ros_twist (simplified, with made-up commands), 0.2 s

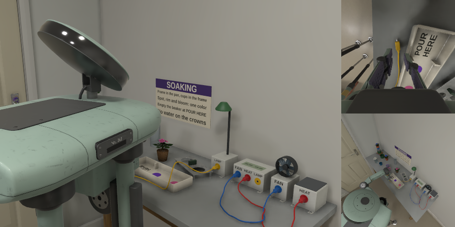R 614 182 67, 0 0 -100, 98 -20 0, 29. Base. Camera -497 -547 603, 88 42 -23, 44 -90 0

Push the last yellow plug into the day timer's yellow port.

twist: {linear: {x: -0.005, y: 0.007, z: -0.048}, angular: {x: 0.00, y: 0.00, z: 0.26}}
gripper: {position: 0.023}
cmd_vel: {linear: {x: 0.000, y: 0.000}, angular: {z: 0.00}}
